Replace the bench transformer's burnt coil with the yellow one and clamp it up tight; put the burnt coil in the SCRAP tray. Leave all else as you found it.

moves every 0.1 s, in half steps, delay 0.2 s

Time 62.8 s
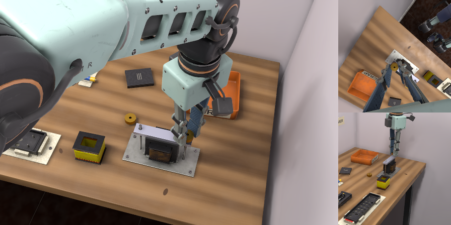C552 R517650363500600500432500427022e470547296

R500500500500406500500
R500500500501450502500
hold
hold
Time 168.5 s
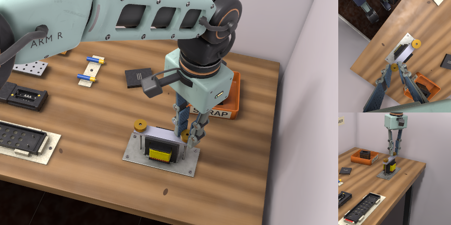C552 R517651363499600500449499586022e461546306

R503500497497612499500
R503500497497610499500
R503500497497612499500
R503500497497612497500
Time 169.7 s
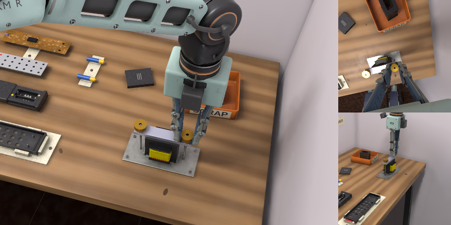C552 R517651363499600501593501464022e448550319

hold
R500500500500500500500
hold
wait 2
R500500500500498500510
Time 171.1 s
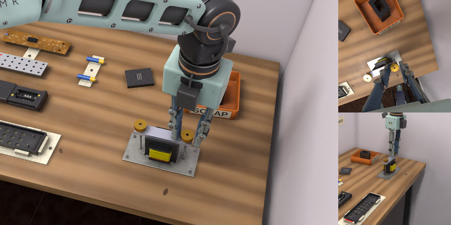C552 R517651363500600500597500474031e448550319

R500500500501388502500
R500500500501390502500
R501500502501390502500
R500498500501390502500
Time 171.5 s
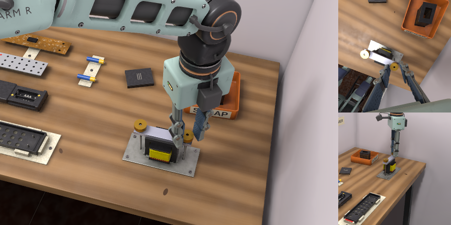C552 R517651362500600500584500554031e452548314

R498500501501390502500
R500500500501388502500
R500500500500388500500
R500500500500390500500
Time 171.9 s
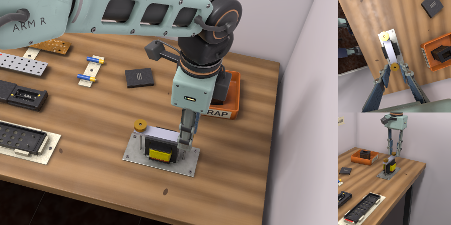C552 R518651362500600500505500600031e458547309

R498500501501390502500
R500500500501390502500
R500500500501388502500
R500500500501388502500
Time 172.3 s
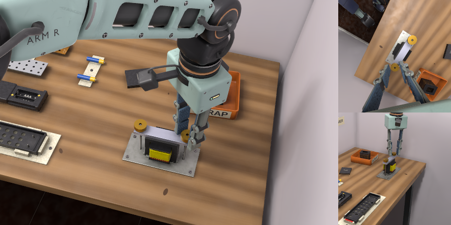C552 R518651362500600500437500577031e461546306

R500500500501390502500
R500500500501390502500
R498502501500388500500
R498502501500390500500
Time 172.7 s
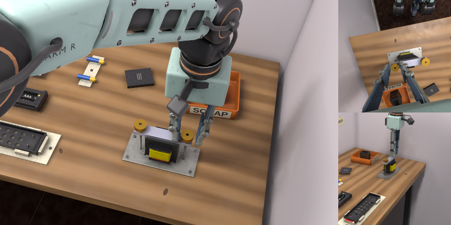C552 R518650362500600500400500503031e465546302

R500500500501388502500
R500500500501390502500
R500500500503390501500
R498500501503388501500
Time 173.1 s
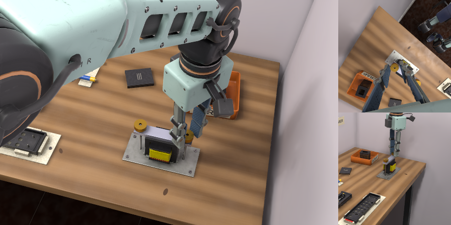C552 R518651362500600500431500427031e469547298

R500500500500390500500
R500500500500390500488
R500500500500420500500
R500500500500464500500
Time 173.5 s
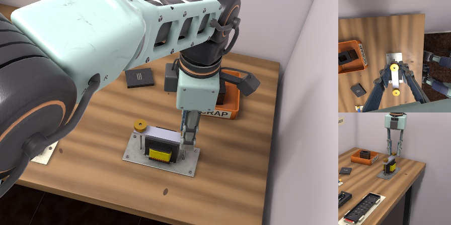C552 R517651362500600500508500400031e474548294

hold
hold
R500500500500530500500
R499500498500576500495
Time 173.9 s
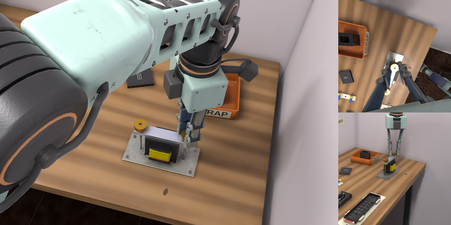C552 R518651362500600500534500406022e476548293

R499500498500602500500
R499500498500610500500
R499500498500610500500
R500500500497610499500
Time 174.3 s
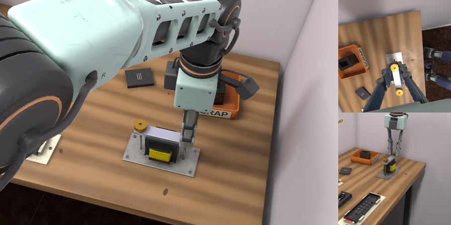C552 R518651362500600500467500406022e472547296

R500500500497612499500
R500500500499612498500
R499500498499612498500
R501500497499610498500
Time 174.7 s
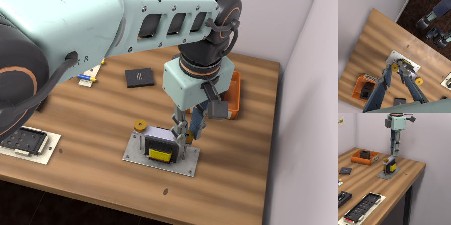C552 R517651362500600500412500453022e469546299

R502500499497610499500
R502500499497612499500
R501500497499610498500
R501500497499610498500
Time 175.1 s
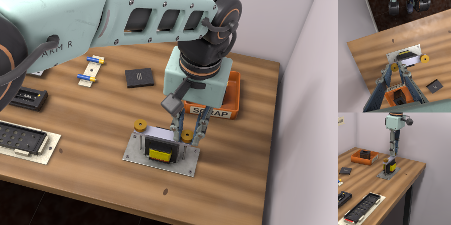C552 R517651363500600500406500534022e464546302

R501500497497612499500
R501500497497612499500
R503500497497612499500
R503500497497610499500
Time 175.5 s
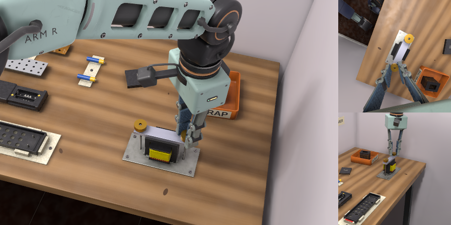C552 R517651363499600501464499593022e460546306

R503500497497610497500
R503500497497612497500
R503500497497612499500
R503500497497610499500
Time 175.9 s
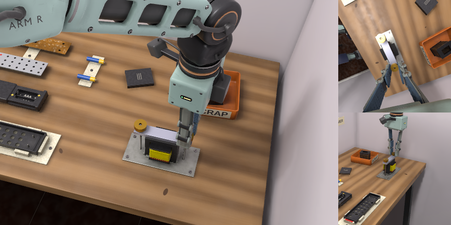C552 R517651363500600501546500589022e456547310

R503498497497610499500
R503498497497612499500
R503498495499612498500
R503498495497610499500
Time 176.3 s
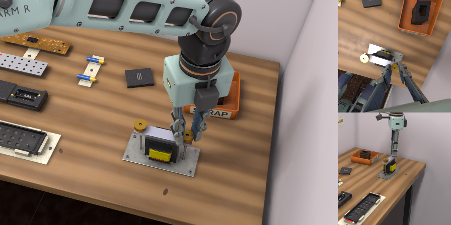C552 R517651363499600500599501514022e451549316

R503498495497582499500
R503498495497536499500
hold
hold
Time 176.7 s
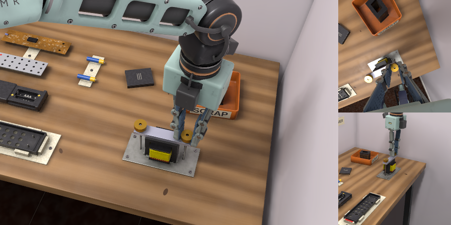C552 R517651363499600501591501458022e448551319

R500500500500500500500
hold
hold
hold
R499500498500498500510
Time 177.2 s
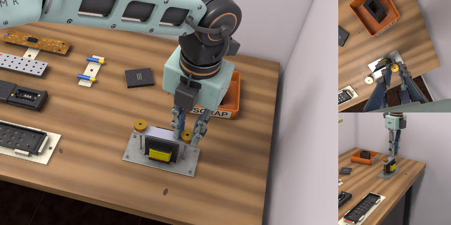C552 R517651363499600501590501457022e448551319

R500500500500498500509
R500500500500500500500
R500500500
R500500500500494500500
R501500497499458498500
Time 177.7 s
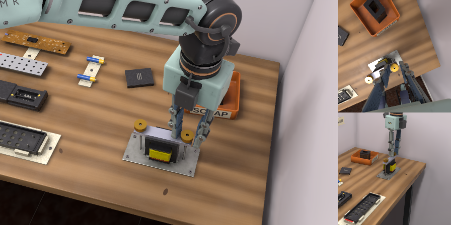C552 R517651363499600501591501458032e448551319

R501500497499414498500
R501498497498392501500
R502498499499388503500
R500500500501390502500
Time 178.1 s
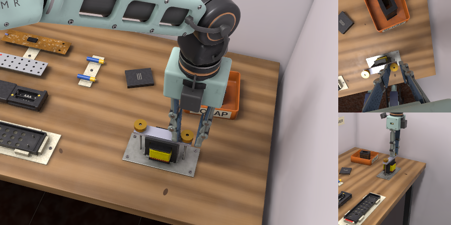C552 R517651362500600500600500500031e450549316

R500502500501390502500
R498500501501390502500
R501500502501390502500
R500500500501388502500
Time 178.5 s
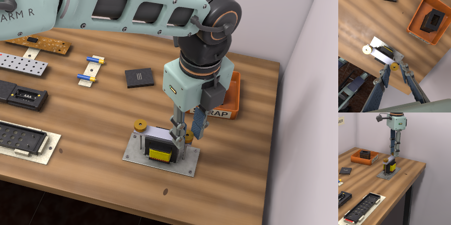C552 R517651362500600500567500574031e455548312

R500500500501390502500
R500500500501390502500
R500500500503390501500
R500500500503388501500
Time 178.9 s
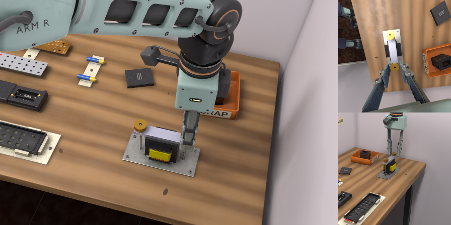C552 R518651362500600500499500600031e458547309

R498500501500390500500
R498500501500388500500
R500500500501388502500
R500500500501390502500
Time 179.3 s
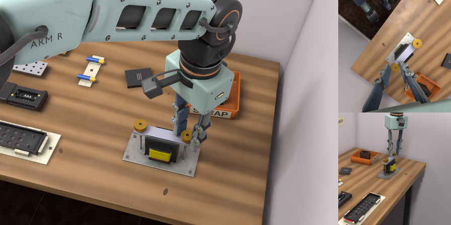C552 R518651362500600500424500565031e462546304

R500500500500390500500
R498500501500390500500
R500500500501390502500
R500502500501388502500
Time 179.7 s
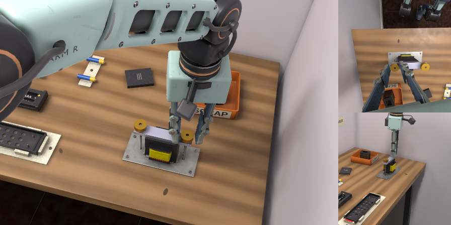C552 R517651362500600500403500476031e467546300

R500500500501388502500
R498500501500390500500
R500500500502390499500
R500500500501390502500
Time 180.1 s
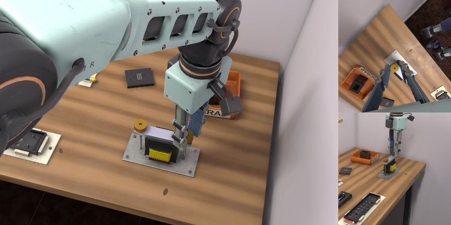C552 R517651362500600500444500417031e471547297

R500500500501394502488
R501500502500432500500
R500500500500476500500
hold
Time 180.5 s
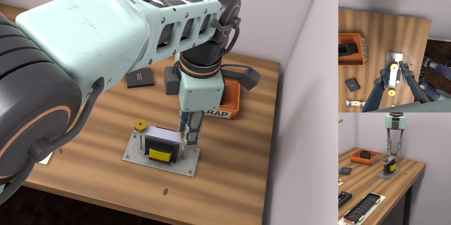C552 R518651362500600500524500403029e475548293

R500500500500506500500
R500500500500542500495
R500500500500586500500
R500500500499608498500
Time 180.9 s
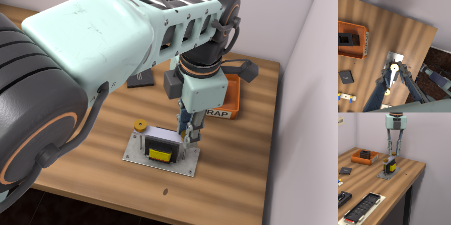C552 R518651362500600500529500404022e475548294

R499500498499612498500
R499500498499610498500
R501500497497610499500
R501500497497612499500
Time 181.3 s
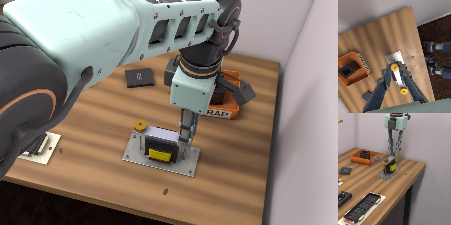C552 R517651362500600500452500413022e470547297

R501500497497610499500
R501500497499610498500
R501500497499610498500
R501500497497612499500
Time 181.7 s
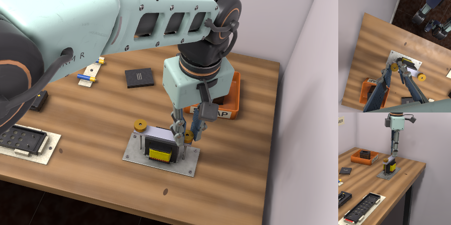C552 R517651363500600500405500468022e467546300

R501500497497610499500
R501500497497612499500
R501500497497612499500
R501500497497610499500
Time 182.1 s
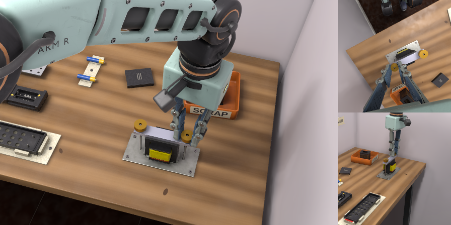C552 R517651363500600501419499559022e462546305

R501500497497612499500
R501500497497612499500
R503500497497612499500
R503500497497610499500
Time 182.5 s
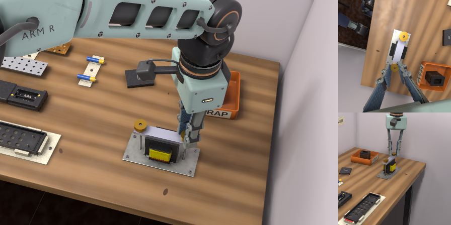C552 R517651363500600501491499600022e458547309

R503500497497610499500
R503498497497612497500
R503498497497610497500
R503498497497610499500
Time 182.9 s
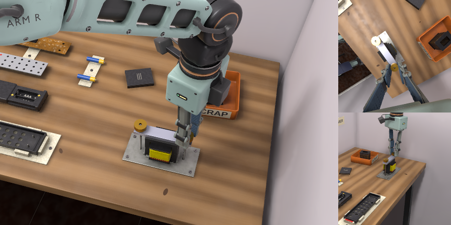C552 R517651363499600501568500573022e453548313

R503498497499612498500
R503498497499612498500
R503498497497606499500
R503498497497570499500
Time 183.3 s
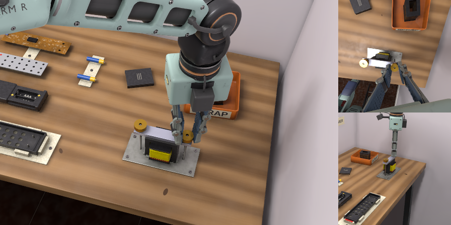C552 R517651363499600501600501508022e450549316

hold
R503498497499504498500
hold
R500500500500500500500
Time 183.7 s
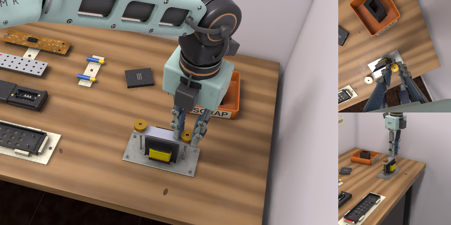C552 R517651363499600501591501458022e448551320

hold
hold
hold
R500500500500498500510
R500500500500498500509
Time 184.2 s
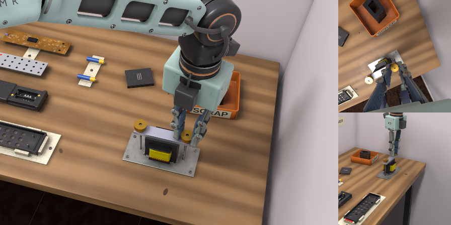C552 R517651363499600501590501457022e448551320

hold
hold
R500500500
R501500497499466498500
R501500497497420499500
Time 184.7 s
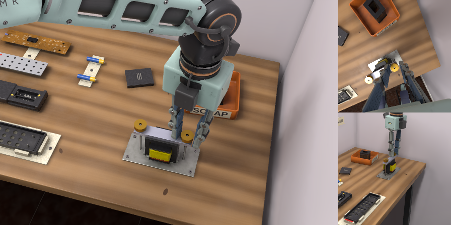C552 R517651363499600501591501458031e448551319

R501498497498394501500
R502498499501388502500
R502500499501386502500
R500502500501386502500
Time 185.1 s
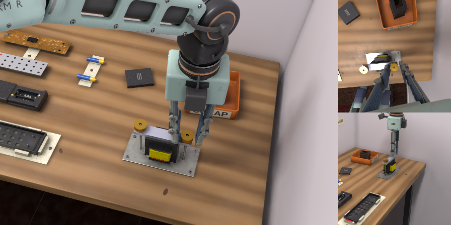C552 R517651362500600499600500506031e450550317

R501500502501388502500
R500498500501388502500
R500500500501388502500
R500502500500386500500
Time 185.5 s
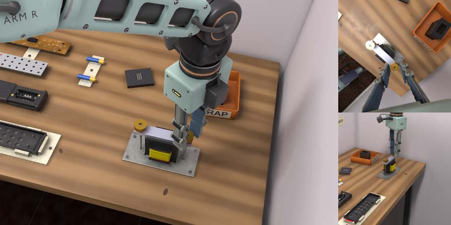C552 R518651362500600500561500580031e455548312

R500500500500388500500
R498498501501388502500
R500500500501386502500
R500502500501388502500
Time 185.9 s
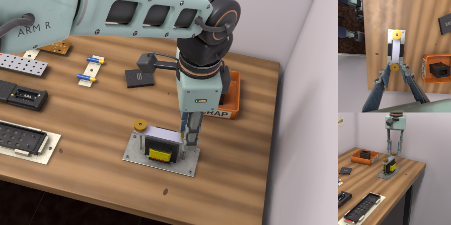C552 R518651362501600500480500598031e459546308

R500500500501388502500
R500500500501388502500
R500500500501388502500
R498500501500388500500
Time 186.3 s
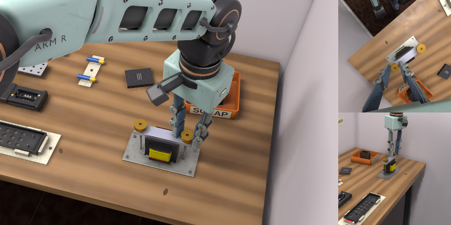C552 R518651362500600500413500549031e463546304

R498500501500386500500
R500500500501386502500
R500502500501388502500
R500500500501390502469
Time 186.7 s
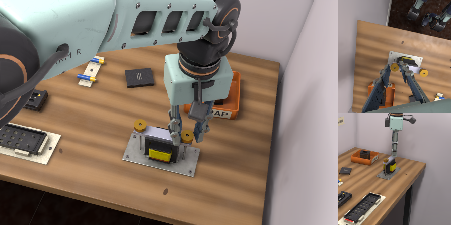C552 R517651362500600500406500465031e467546300

R498500501500422500500
R500500500502468499500
hold
hold
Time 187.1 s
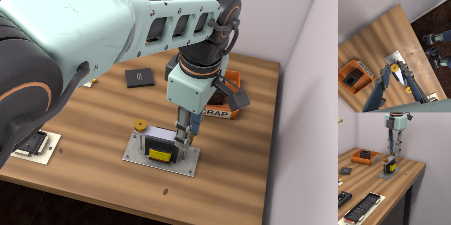C552 R518651362500600500455500410025e471547297

hold
hold
hold
R500500500500544500500
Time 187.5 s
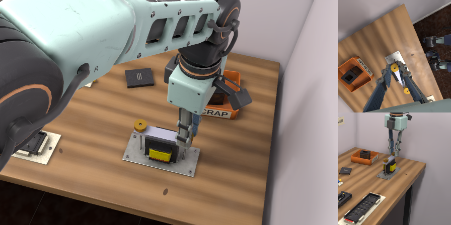C552 R518651362500600500458500409022e471547296

R500500500500588500500
R500500500498602501500
R500500500498602501500
R500500500499602498500
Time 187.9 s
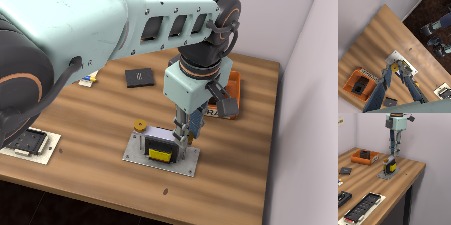C552 R517651362500600500418500443022e469546299

R500500500497604499500
R502500499497604499500
R502500499499604498500
R502500499499602498500
